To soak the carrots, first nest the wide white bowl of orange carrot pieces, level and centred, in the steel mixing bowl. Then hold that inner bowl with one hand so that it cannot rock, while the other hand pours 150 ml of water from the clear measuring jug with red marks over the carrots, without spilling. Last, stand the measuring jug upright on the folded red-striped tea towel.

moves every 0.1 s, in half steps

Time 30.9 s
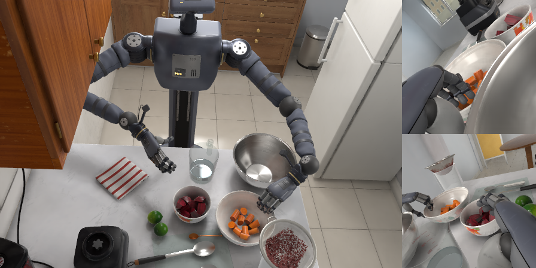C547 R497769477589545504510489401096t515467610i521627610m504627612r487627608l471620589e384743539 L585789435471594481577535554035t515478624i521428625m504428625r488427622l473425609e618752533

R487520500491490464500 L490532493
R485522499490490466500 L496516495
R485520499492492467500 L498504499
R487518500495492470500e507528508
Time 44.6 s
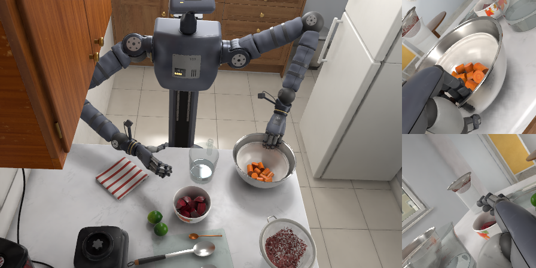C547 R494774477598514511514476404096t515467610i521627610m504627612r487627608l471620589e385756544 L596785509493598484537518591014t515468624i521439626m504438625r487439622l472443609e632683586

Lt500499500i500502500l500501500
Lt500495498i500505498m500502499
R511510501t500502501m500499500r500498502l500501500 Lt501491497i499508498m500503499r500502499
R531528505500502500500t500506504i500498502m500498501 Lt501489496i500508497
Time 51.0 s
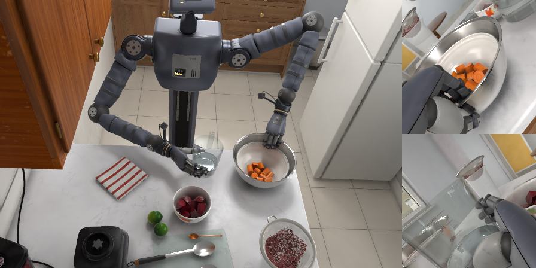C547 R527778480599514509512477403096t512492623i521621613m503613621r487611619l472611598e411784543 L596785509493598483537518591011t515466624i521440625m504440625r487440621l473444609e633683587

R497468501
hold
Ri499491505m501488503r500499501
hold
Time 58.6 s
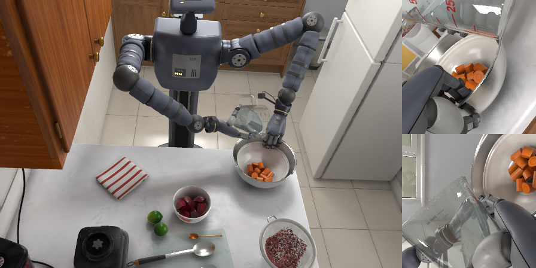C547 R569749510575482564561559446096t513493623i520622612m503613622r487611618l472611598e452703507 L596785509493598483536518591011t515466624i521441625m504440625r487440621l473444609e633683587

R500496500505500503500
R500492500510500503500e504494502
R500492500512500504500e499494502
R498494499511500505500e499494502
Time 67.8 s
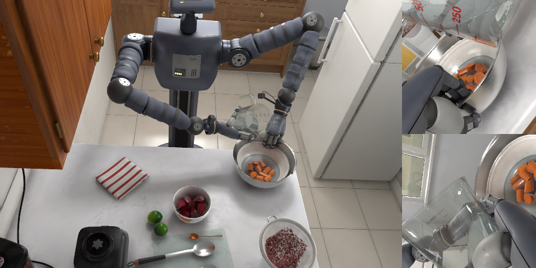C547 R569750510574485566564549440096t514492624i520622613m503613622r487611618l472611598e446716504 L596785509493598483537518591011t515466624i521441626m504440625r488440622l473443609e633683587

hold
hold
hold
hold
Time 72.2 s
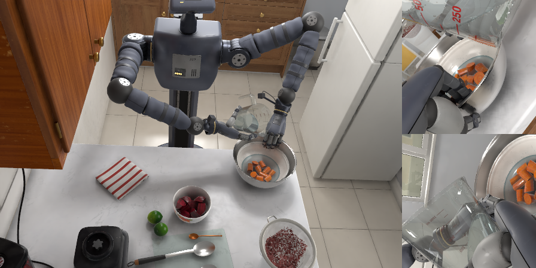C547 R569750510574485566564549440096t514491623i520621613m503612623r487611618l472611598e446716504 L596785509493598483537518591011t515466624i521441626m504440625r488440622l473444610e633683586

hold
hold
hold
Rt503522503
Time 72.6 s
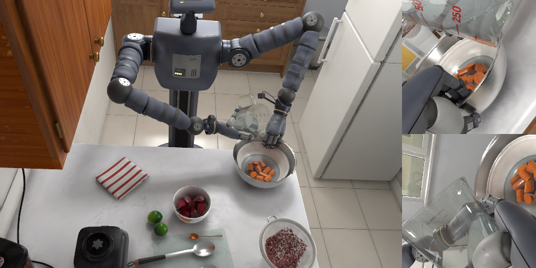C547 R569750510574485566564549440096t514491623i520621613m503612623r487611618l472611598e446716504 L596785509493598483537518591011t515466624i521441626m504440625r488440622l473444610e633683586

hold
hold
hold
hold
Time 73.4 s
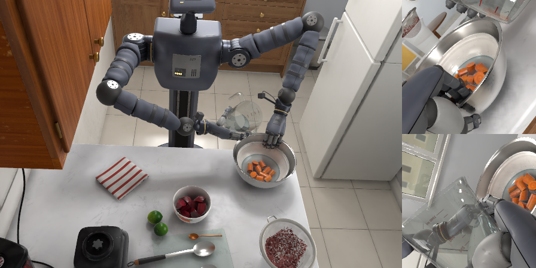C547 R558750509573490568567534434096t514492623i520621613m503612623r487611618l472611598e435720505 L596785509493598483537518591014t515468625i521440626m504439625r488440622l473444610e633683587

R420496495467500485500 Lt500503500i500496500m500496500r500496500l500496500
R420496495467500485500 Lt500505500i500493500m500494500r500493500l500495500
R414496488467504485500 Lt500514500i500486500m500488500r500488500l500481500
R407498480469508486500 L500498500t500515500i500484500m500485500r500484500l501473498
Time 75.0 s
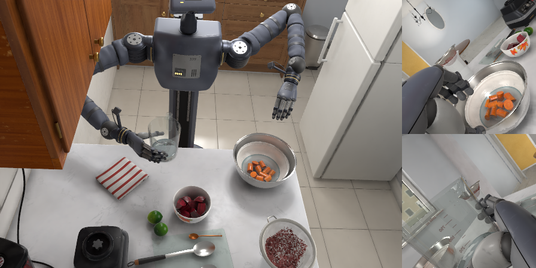C547 R483756478599509513515479403096t514491623i520621613m503611623r487611618l472611598e379736545 L601750521484591461533542584050t515486624i521420626m504421625r488420622l472418609e624700636

R407534488498536499500
R410538492500536500500
R413538494500536500500
R414536497500536500500
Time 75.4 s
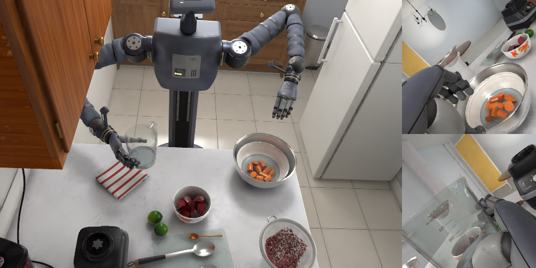C547 R463764475598509485488479403096t514491623i520621613m503611623r487611618l472611598e372741561 L601750521484591461533542584050t515486624i521420626m504421625r488420622l472418609e623702637

R415538499500536500500
R420546499500534500500
R432556497500528500500
R460564495500516500500
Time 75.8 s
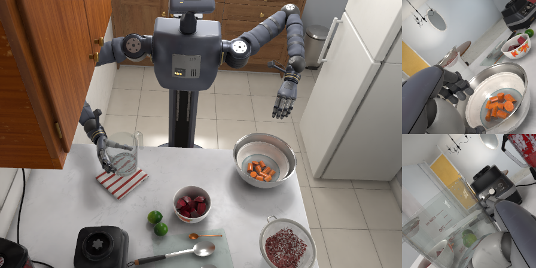C547 R446775474592510463466478409096t514491623i520621613m503611623r487611618l472611598e370741569 L601750521484591461533543584050t515486624i521420626m504421625r488420622l472418609e623702637

R486562497500508500500 L501500498
R497546501
R502530501
R502522501
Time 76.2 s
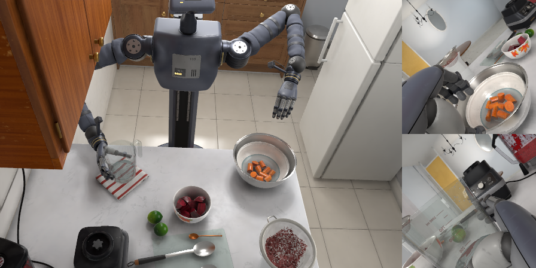C547 R446785473592510461464478409096t514491623i520621613m503611623r487611618l472611598e372746567 L601750521484591461533542584050t515486624i521420626m504421625r488420622l472418609e623702637

R502518501
hold
hold
hold
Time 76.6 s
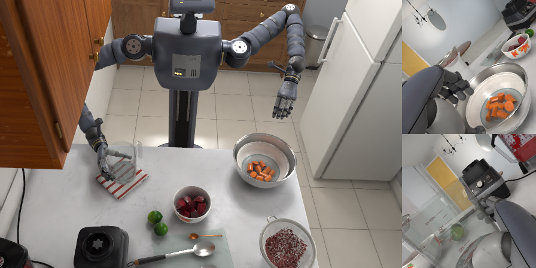C547 R446787473592509461464478409096t515491623i521621613m504612623r487611618l472611598e372747567 L601750521484591461533543584050t515486624i521420626m504421625r488420622l472418609e623702637

hold
R500502500t500512502i500497501m500493501
Rt499500500i499500500m500499500
Rt500498499i500501499m500501499r500502499l500502499
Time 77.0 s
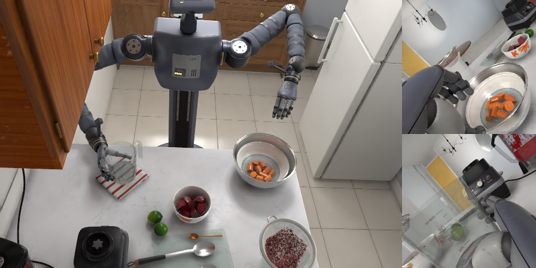C547 R446787473592510461464478409096t515490623i521622612m504613622r487611618l472611598e372747567 L601750521484590461533543584050t515486624i521420626m504421625r488420622l472418609e623702637

Rt500497498i500503498m500502498r500503498l500503498
Rt500496498i500504497m500503498r500505497l500504497
R499500502t500490495i500504497m500512491r500508495l499507493
Rt500485492i500504497m500510492r500509494l499507493
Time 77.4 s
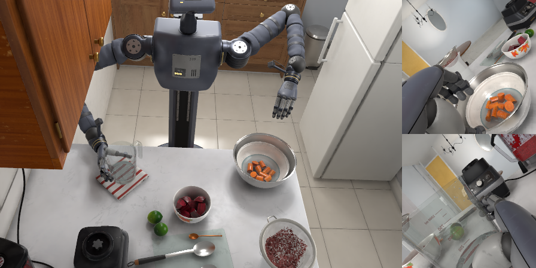C547 R446787473592510461464479409096t515483620i521626609m504620617r487618614l472616593e372747567 L601750521484591461533543584050t515486624i521420626m504421625r488420622l472418609e623702637

Rt502486493i500503498m500507494r500508495l500504496
Rt498492495i500501500l499504496
Rt500495497i500498502
Ri500495504
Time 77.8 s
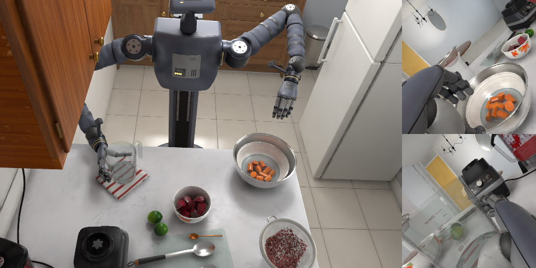C547 R446787473592510461464479409096t515471613i521627609m504624613r487624610l471619590e372747567 L601750521484591461533543584050t515486624i521420626m504421625r488420622l472418609e623702637

hold
Rt500499499
hold
hold
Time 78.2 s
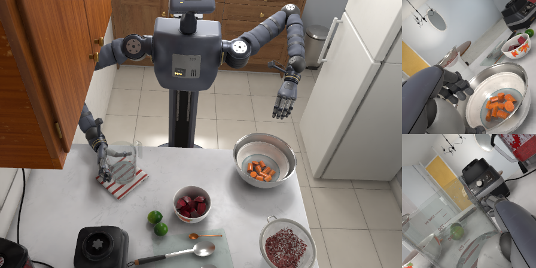C547 R446787473592510461464479409096t515469612i521624612m504624613r487624610l471620590e372747567 L601750521484591461533543584050t515486624i521420626m504421625r488420622l472418609e623702637

hold
hold
R501500498
hold
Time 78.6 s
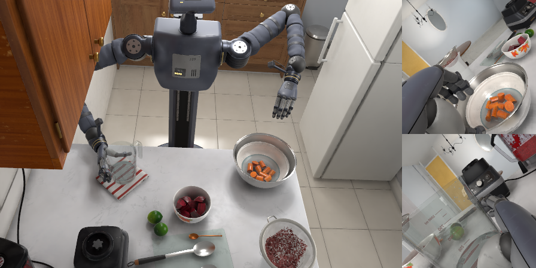C547 R446787473592510461464479409096t515470612i521623612m504624613r487624610l471620590e372747567 L601750521484591461533543584050t515486624i521420626m504421625r488420622l472418609e623702637

hold
hold
R477496511
R452492520
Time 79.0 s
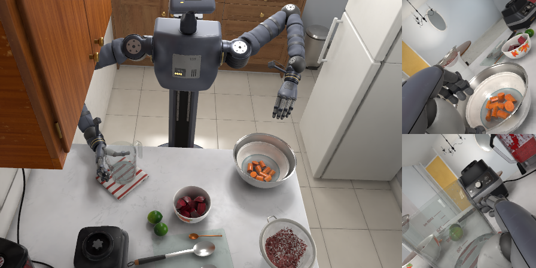C547 R442786475592510461464478409096t515470612i521623612m504624613r487624610l471620590e372746568 L601750521484591461533542584050t515486624i521420626m504421625r488420622l472418609e623702637

R437488526
R434486529
R434480529
R437472526
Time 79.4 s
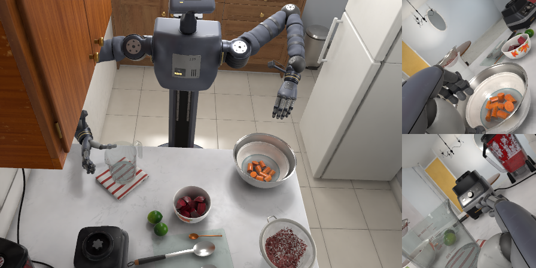C547 R428782481592510461464479409096t515470612i521623612m504624613r487624610l471620590e368737575 L601750521484591461533543584050t515486624i521420626m504421625r488420622l472418609e623702637

R446466522
R460466518
R478478509
hold
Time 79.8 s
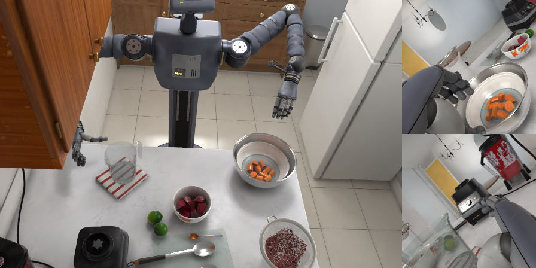C547 R420777484592510461464479409096t515470612i521623612m504624613r487624610l471620590e367730581 L601750521484590461533543584050t515486624i521420626m504421625r488420622l472418609e623702637

hold
hold
hold
hold
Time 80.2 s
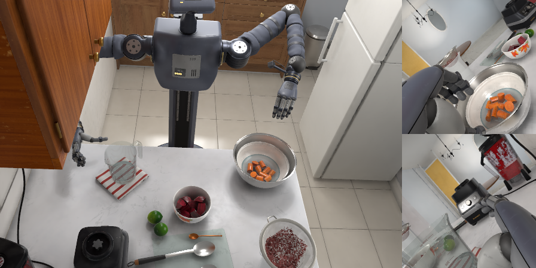C547 R420777484592510461464479409096t515470612i521623612m504624613r487624610l471620590e367730581 L601750521484591461533543584050t515486624i521420626m504421625r488420622l472418609e623702637

hold
hold
hold
hold
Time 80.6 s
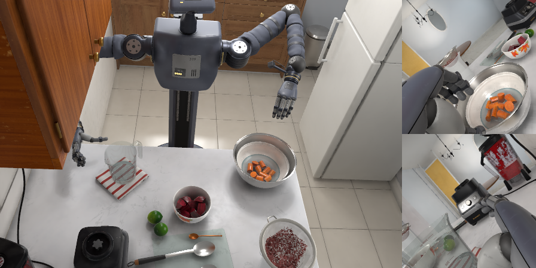C547 R420777484592510461464479409096t515470612i521623612m504624613r487624610l471620590e367730581 L601750521484591461533543584050t515486624i521420626m504421625r488420622l472418609e623702637

hold
hold
hold
hold
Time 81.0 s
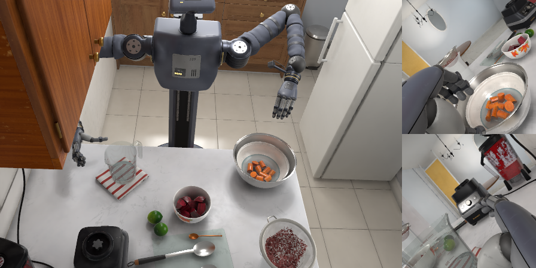C547 R420777484592510461464479409096t515470612i521623612m504624613r487624610l471620590e367730581 L601750521484591461533543584050t515486624i521420626m504421625r488420622l472418609e623702637

hold
hold
hold
hold
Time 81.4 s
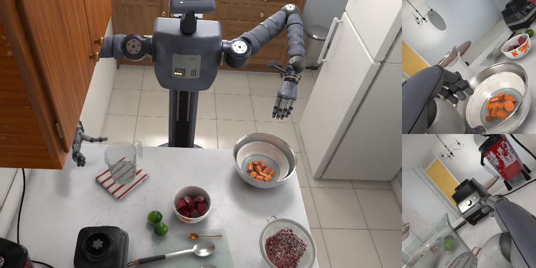C547 R420777484592510461464479409096t515470612i521623612m504624613r487624610l471620590e367730581 L601750521484591461533543584050t515486624i521420626m504421625r488420622l472418609e623702637

done
